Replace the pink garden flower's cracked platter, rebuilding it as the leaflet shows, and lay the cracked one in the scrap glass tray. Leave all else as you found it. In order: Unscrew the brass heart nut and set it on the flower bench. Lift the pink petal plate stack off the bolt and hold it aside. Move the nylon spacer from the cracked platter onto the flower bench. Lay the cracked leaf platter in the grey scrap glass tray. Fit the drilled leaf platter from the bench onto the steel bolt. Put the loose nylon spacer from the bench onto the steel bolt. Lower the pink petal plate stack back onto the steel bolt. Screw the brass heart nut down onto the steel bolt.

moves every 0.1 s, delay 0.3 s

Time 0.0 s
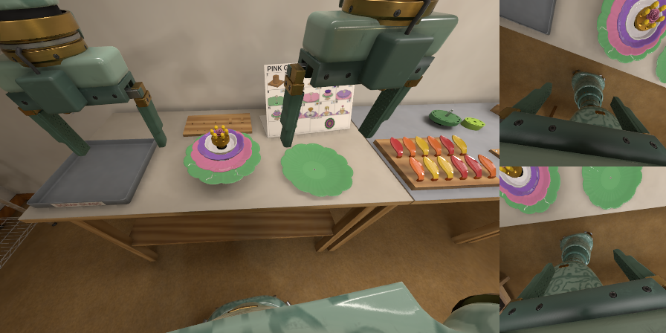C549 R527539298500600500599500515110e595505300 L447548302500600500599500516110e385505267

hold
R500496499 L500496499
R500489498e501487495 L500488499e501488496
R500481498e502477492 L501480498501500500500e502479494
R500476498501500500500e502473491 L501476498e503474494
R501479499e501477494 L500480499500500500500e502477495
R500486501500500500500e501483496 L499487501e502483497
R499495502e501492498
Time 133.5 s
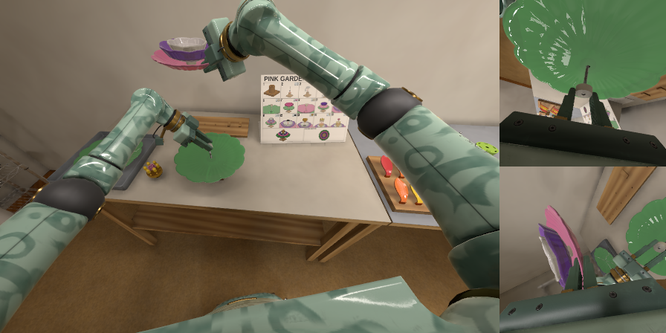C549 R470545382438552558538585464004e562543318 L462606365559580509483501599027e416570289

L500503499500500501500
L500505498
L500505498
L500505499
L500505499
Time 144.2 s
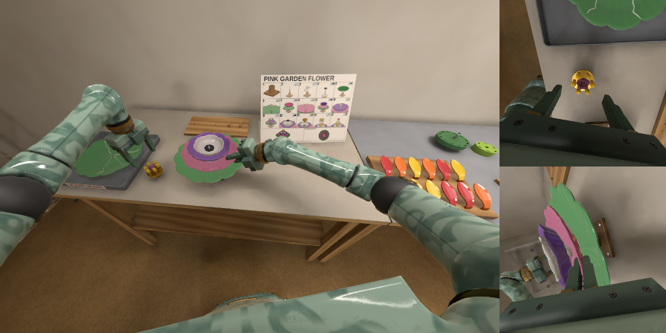C549 R480616359417549527547587485004e582583300 L401613357500600500536500593076e399562285

hold
hold
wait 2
R500499498500500499510 L500503499
L500507499
R501499498 L501515500
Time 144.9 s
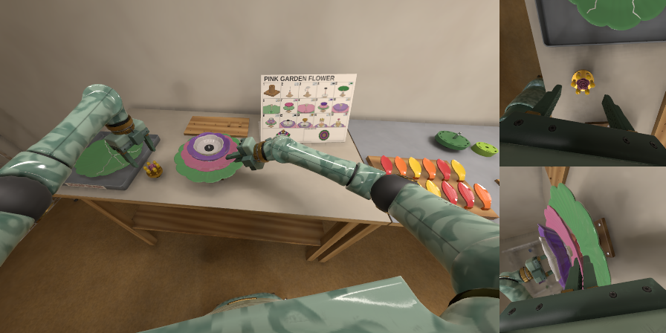C549 R480616359418550527548586485004e582583300 L401613356500600500536500593076e399562284

R504499499 L501523500
R509495497 L501529501
R513492495 L500531500
R516489494 L500529500
R518488494 L500523500
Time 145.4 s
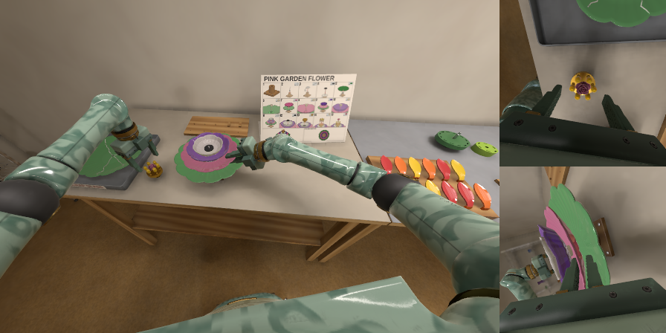C549 R481615358418551527549586485014e583582301 L401620357500600500536500593076e401565284

R518487494 L500517500
R519486493 L500511500
R521483492 L500505500
R523479492
R525476492
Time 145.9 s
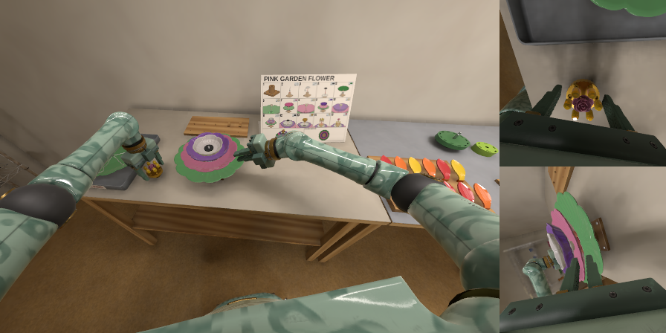C549 R490609355418551527549586485014e591579299 L401633357500600500536500593076e405569285

R525476491
R519482493
R512488495
R505494498
hold
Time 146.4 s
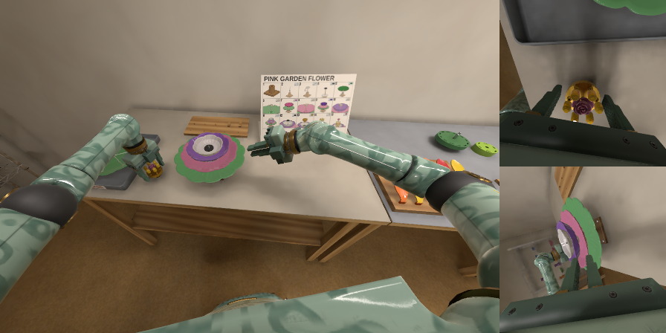C549 R502598351419551527549586485014e604573295 L401634357500600500536500593076e405569285

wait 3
R500500500
R500501500
hold
L500499500
hold
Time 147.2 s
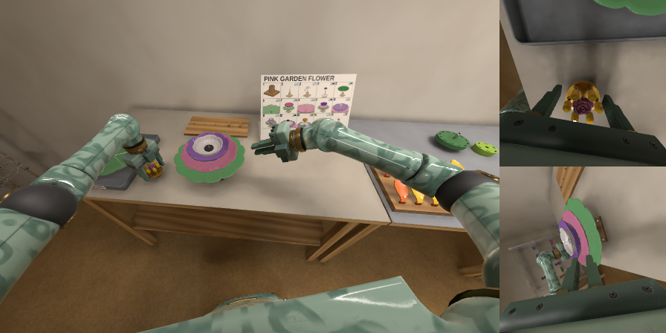C549 R504596351418551527549586485014e606571293 L401634357500600500536500593076e405569285

hold
L500500500500500500477
hold
hold
hold
L500497499
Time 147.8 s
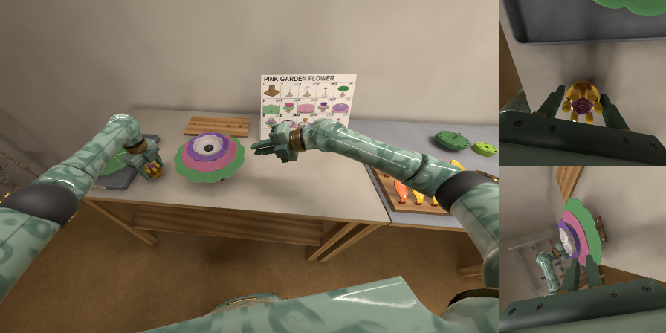C549 R504597351418551527549586485014e606571293 L401634357500600500536500593056e406569285

L500492499
L500483500
L501473500
L505463500500502500500
L512458501499506500500
L522455504499511500500
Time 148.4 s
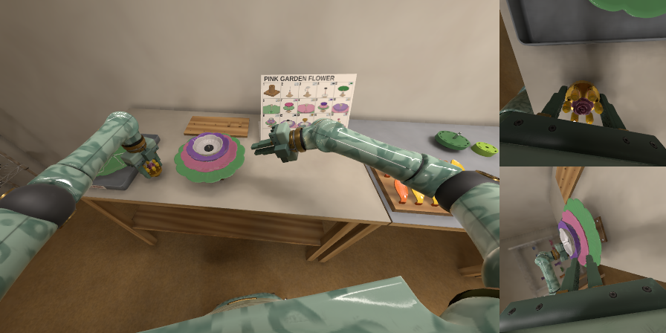C549 R504597351418551527549586485014e607571293 L401630357500600500536500593057e404568285

L532454507500516500500
L540454509500520500500
L544456509500522500500
L548460510500524500500
L550465510500526500500
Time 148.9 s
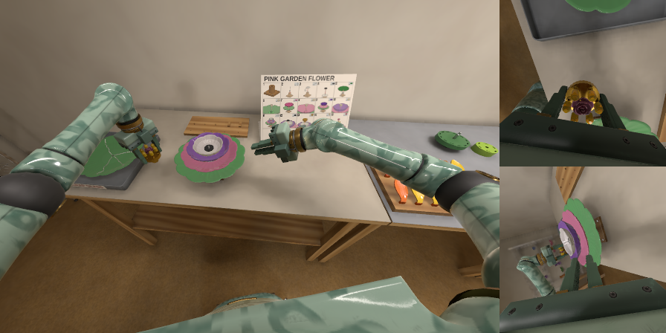C549 R504597351418551527549586485014e606571293 L409610359500600500549500587057e404562287

L553470511500527500500
L556477512500528500500
L556486512501527500500
L553495511501526500500
L542501509501521500500
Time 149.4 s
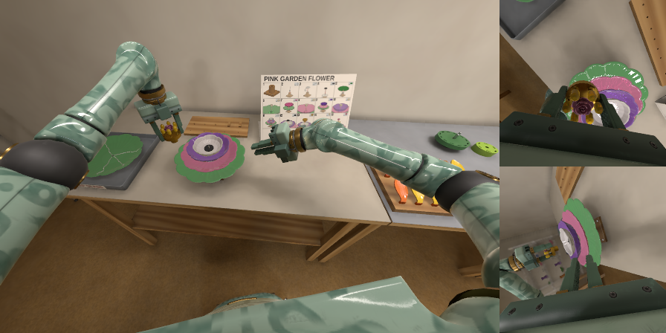C549 R504597351418551527549586485014e606571293 L434591365500600499581500558057e419551296

L527505506501514500500
L513505504501507500500
L504503501
L500500500
hold
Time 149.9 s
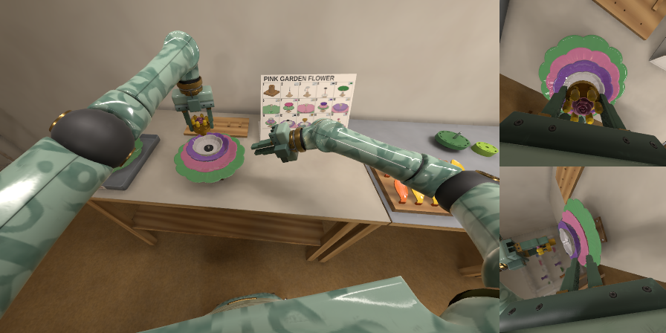C549 R504597351418551527549586485014e606571293 L458590370500600500598500520057e444540300

hold
hold
hold
hold
hold
L501500497
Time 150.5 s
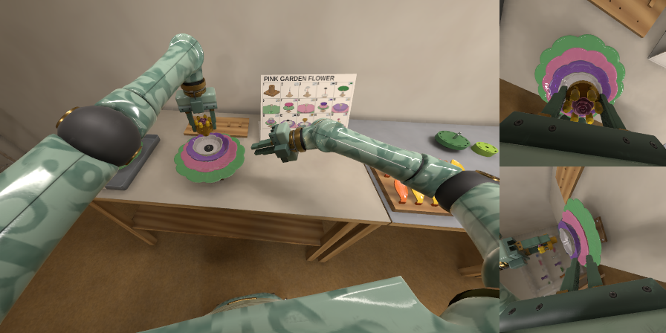C549 R504597351418551527549586485014e606571293 L459590370500600500598500519057e444540300

L501501495
L501505491
L501507489
L502512488
L502514490
L501512494
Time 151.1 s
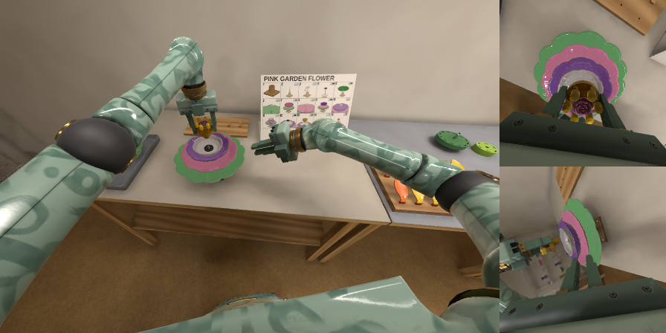C549 R504597351418551527549586485014e606571293 L459592368500600500598500519057e440545299

L500507498
L500503499
hold
hold
hold
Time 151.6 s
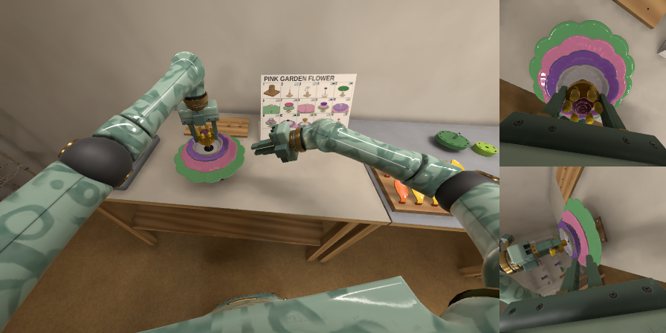C549 R504597351418551527549586485014e606571293 L460598365500600500598500519057e435553298

L500499500
hold
L500500500
L500501499
L500502499
L500502499
L500502499
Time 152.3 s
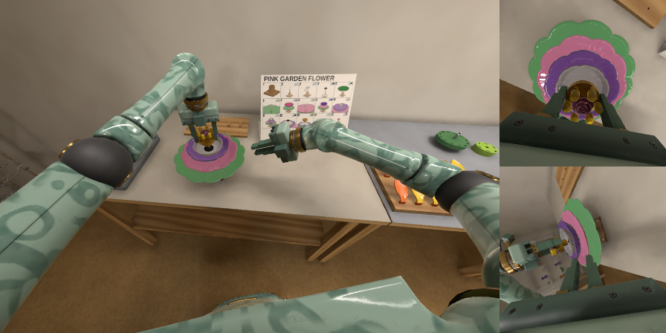C549 R504597351418551527549586485014e606571293 L460598365500600500598500519057e435553298

L500502499
L500501500
L500501500
L500502500
L500503500
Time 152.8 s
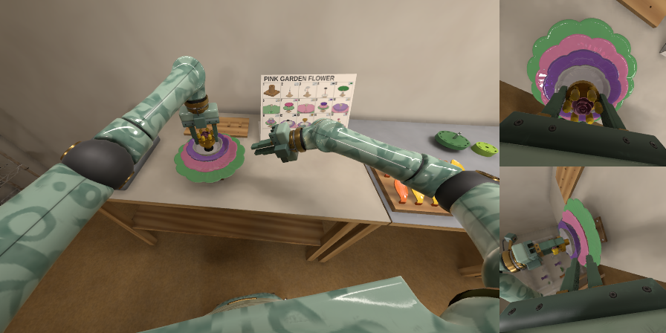C549 R504597351418551527549586485014e606571293 L460600365500600500598500519057e435555298

L500499500
hold
hold
L500499499
hold
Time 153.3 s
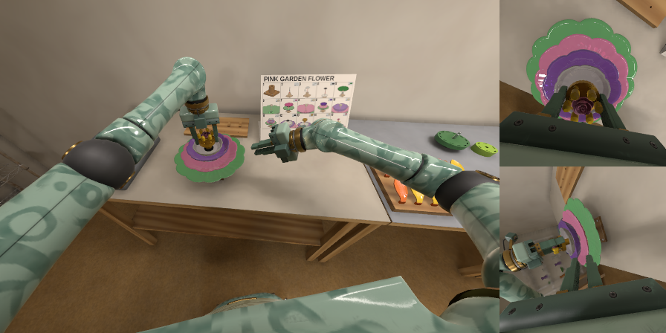C549 R504597351418551527549586485014e606571293 L460600365500600500598500519057e435554298

hold
L501499499500524500490
L501499499500549500500
L502499499500560501500
L502499499500560501500
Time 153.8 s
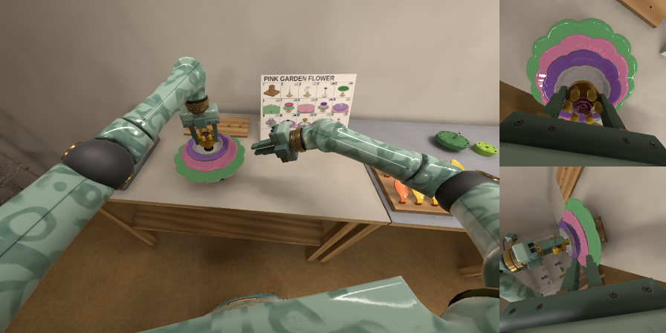C549 R504597351418551527549586485014e606571293 L460600365500600500599500517057e435555298

L501499498500560500500
L501499498501561500500
L501499498501561500500
L500500498501561500500
L500500498500561500500
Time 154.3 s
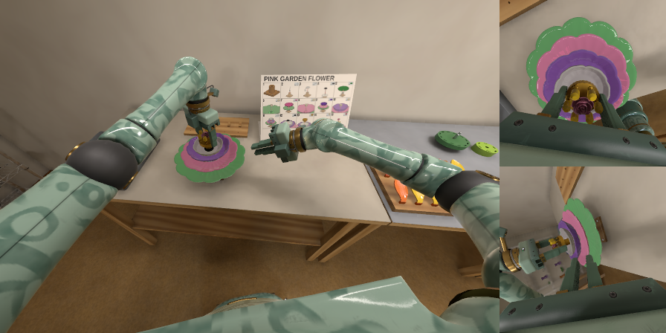C549 R504597351418551527549586485014e606571293 L460600365500600499571500429057e436555298

L500500498500561500500
L500500498501561500500
L500500498501561500500
L499500498501561500500
L499500499500561499500
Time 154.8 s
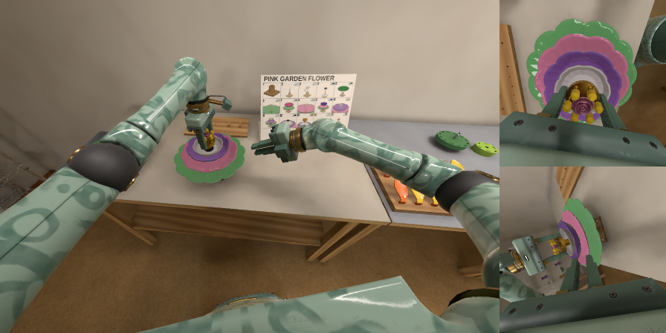C549 R504597351418551527549586485014e606571293 L460600364500600499470499405057e436556298

L499500499500561499500
L499500499500561500500
L499500499501561500500
L499500499500557499500
L499500500500536499500
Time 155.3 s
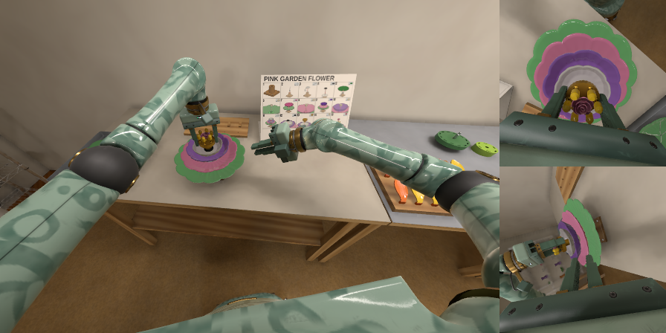C549 R504597351418551527549586485014e606571293 L460600364499600499401499483057e436557297

L500500499500514499500
hold
hold
L500499499499500499500
L500498499
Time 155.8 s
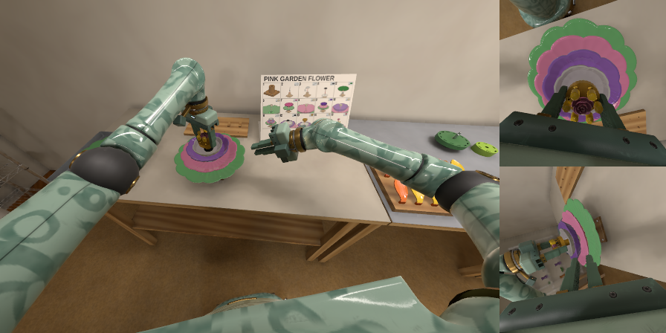C549 R504597351418551527549586485014e606571293 L459600364499600500417499556057e436558297

L501497499
L501496499
hold
hold
L500498499500500500500
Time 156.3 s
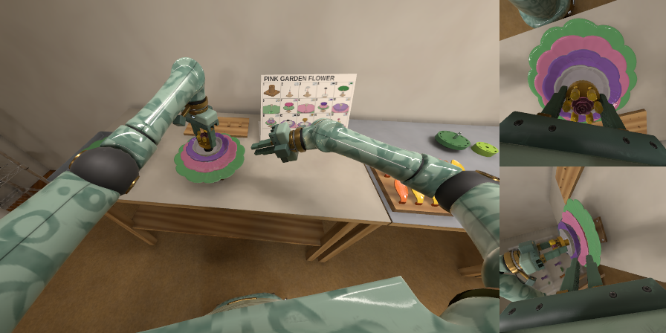C549 R504597351418551527549586485014e606571293 L459600364499600500417500556057e436558297

hold
hold
hold
L500499499
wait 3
L500499499500500500513
hold
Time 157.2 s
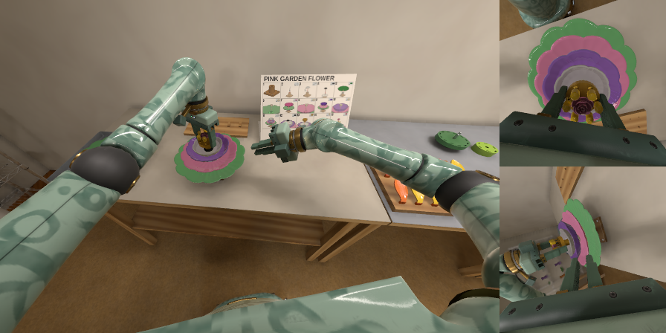C549 R504597351418551527549586485014e606571293 L459600364499600500417499556057e436558297

hold
hold
L500500500500495499500
L501500501500473499500
L501500501500451499500
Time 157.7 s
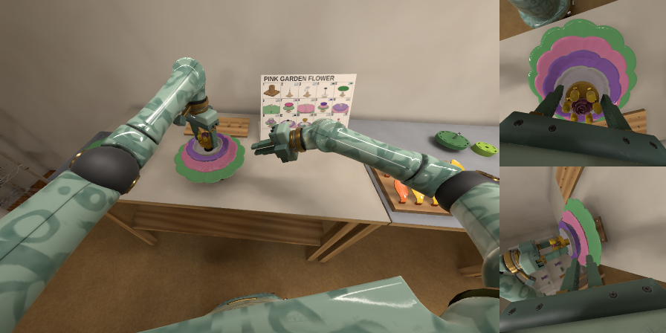C549 R504597351418551527549586485014e606571293 L459600364499600500417499556070e436558297

L501500500500440500500
L501500500499437500500
L500500500499437500500
L500499499500438500500
L500499499500438500500
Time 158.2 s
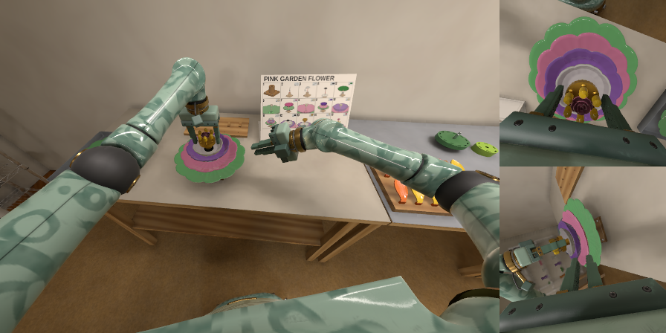C549 R504597351418551527549586485014e606571293 L460600364500600500402500479070e437557297

L500499499499438499500
L500500500499438499500
L500500499499437500500
L500499499499437500500
L500499499500438500500
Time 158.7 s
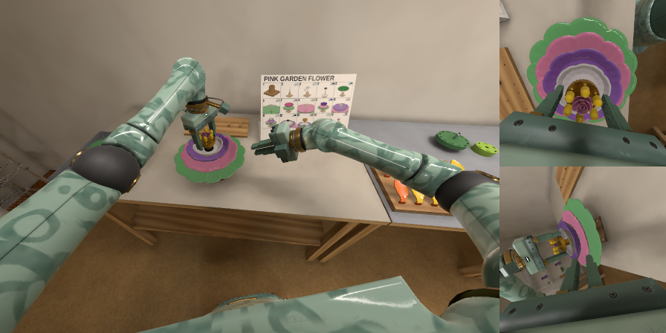C549 R504597351418551527549586485014e606571293 L460600364500600500465500406070e437557297

L500499500500438500500
L500500499499437500500
L500500499499437500500
L500499499499438500500
L500499500500438499500
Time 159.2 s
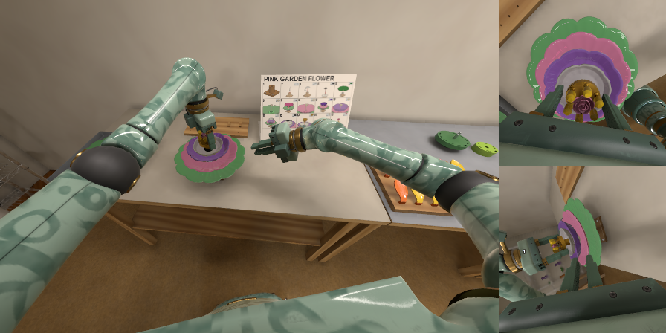C549 R504597351418551527549586485014e606571293 L460600365500600500569500428070e436557297

L500499500500437499500
L500500499499437500500
L500499499499437500500
L500499499500438500500e496498500
L500500499500438500500
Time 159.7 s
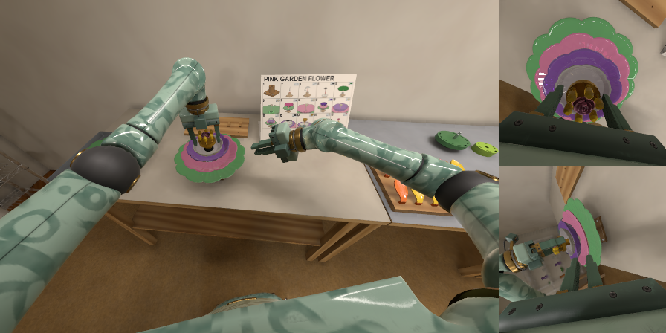C549 R504597351418551527549586485014e606571293 L460600364500600499591500542070e437557298

L500500500500438499500
L500500500500443499500
L499499500500464500500
hold
L500499499
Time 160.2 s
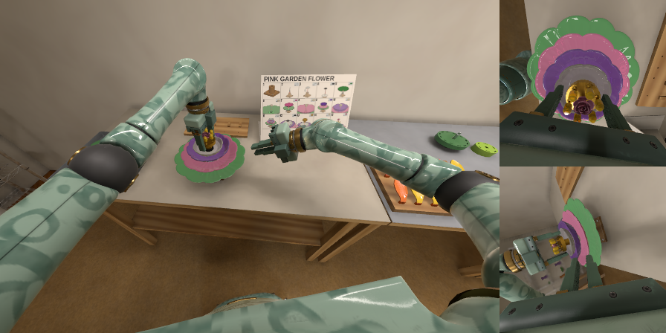C549 R504597351418551527549586485014e606571293 L460601365500600500514500599070e436557298

hold
L500499499500500500478
hold
hold
hold
